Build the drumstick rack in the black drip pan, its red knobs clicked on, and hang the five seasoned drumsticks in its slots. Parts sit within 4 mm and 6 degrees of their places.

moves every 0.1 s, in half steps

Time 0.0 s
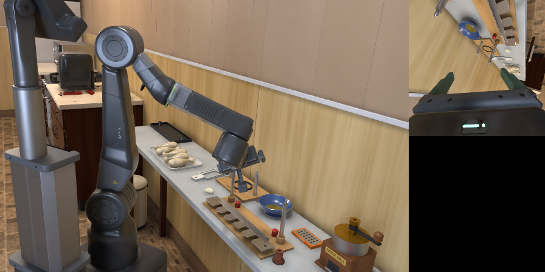C519 R539612509531550581410543507110e449522473

R498500501
R498498501
hold
Re491510501
Re486516500
Re484520502
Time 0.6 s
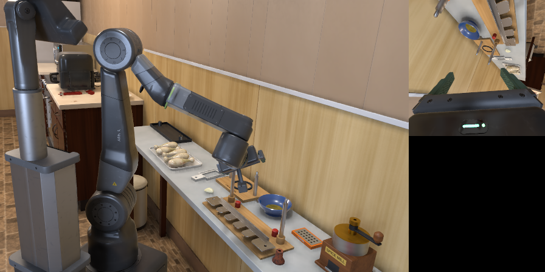C519 R539612509531550581410543507110e448523473

Re481522501
Re480526502
R498498501e478530501
Re477532502
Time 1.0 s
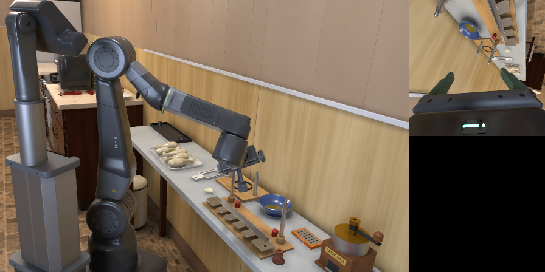C519 R539611509531550581410543508110e443529473

Re477536502
Re477540502
Re477542502
Re477542502
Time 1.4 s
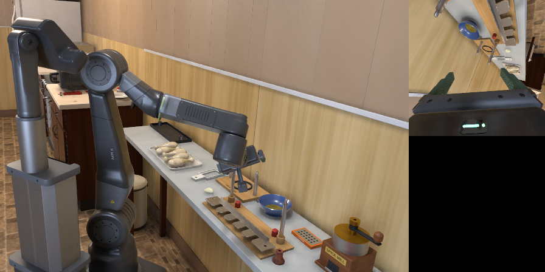C519 R539612509531550581410543507110e438538473

Re478542501
Re481542501
Re481542501
Re483542500
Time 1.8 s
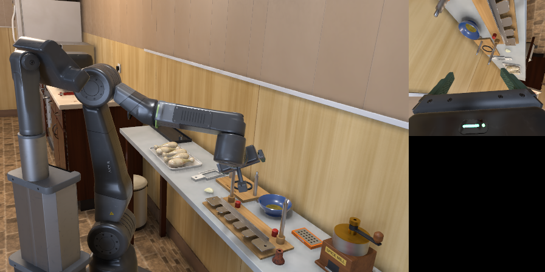C519 R539611509531550581410543507110e434547473

Re486542500
Re486542500
Re487542499
Re488542501
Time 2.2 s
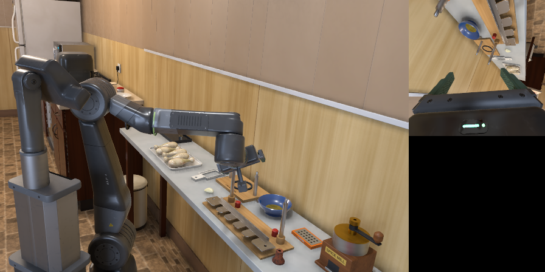C519 R539611509531550581410543507110e431557474

Re491538501
Re493530500
Re496524501
Re496522501
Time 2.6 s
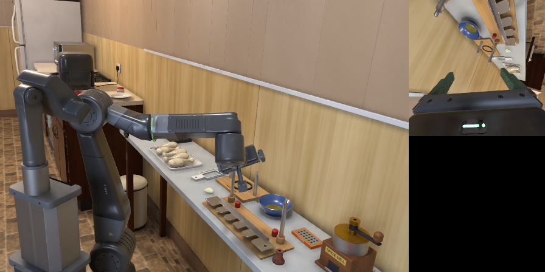C519 R539611509531550581410543507110e429564474

R498502501e497518500
Re497514500
hold
hold
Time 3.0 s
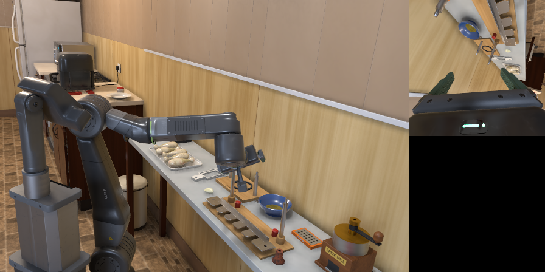C519 R539611509531550581410543507110e428567474

hold
hold
R492512513485492493460
R484524529469482488460
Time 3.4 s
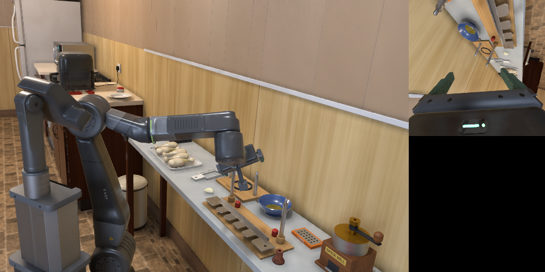C519 R537613511529555578412547500109e428567473

R473532541456474480460
R469538546447466474460
R469540549446460469500
R472538547449458465500
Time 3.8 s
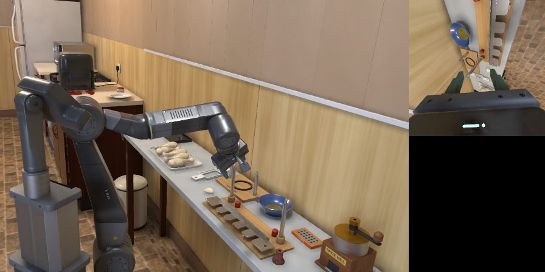C519 R531622521524577560429556457060e426567468

R474534546451454461500
R475532545453452462500
R477532543458452461500
R478530542461450459500
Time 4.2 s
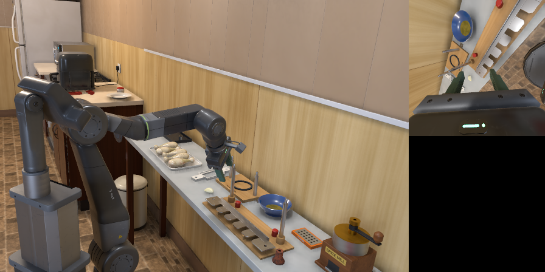C519 R526629531531586541469550419060e427568462

R480526541464446459500
R481526543467446460500
R481526543468446459500
R481524543470444458500
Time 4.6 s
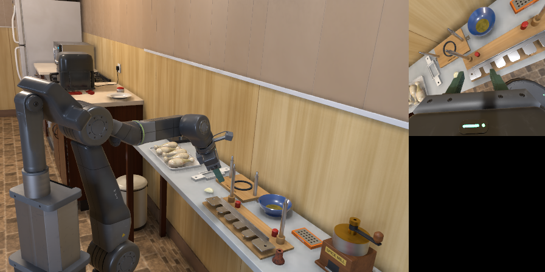C519 R522634540543584534521527406060e430568459

R481522543474444460500
R483520542478448462500
R486516532484458470500
R489510523488470479500
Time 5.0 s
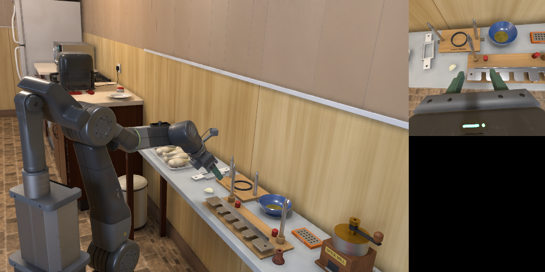C519 R518638548551577538557503418060e433567458

R495504511495484489500
R500502503
hold
hold
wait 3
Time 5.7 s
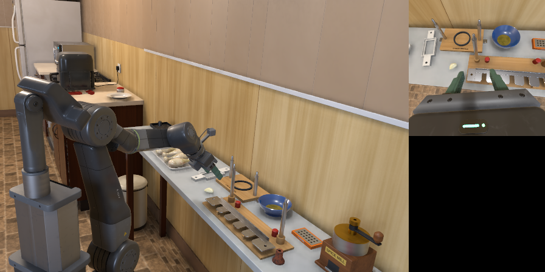C519 R518639549552576539561500420060e433567458

hold
hold
R518510514500500500485
R536522531
R556534544
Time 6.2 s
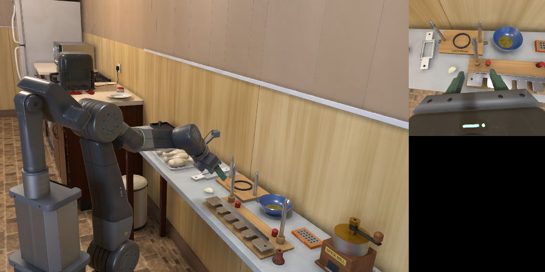C519 R523642554552576539561500420050e436567464

R563542548
R561548548500500500495
R550548540
R538542529
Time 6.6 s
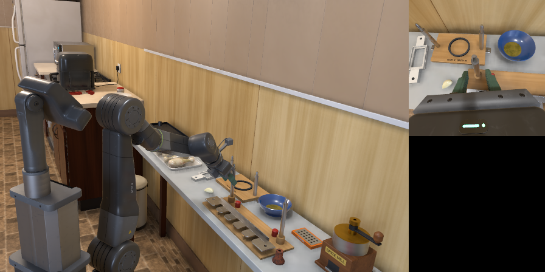C519 R536653563551577539561500420040e447566481

R525534519
R513518508
hold
hold
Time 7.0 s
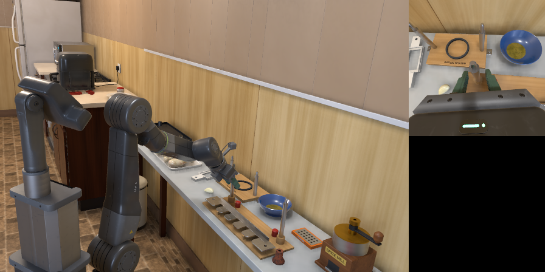C519 R539656565551576539561500420040e451567487

R497500500500500500460
hold
hold
hold
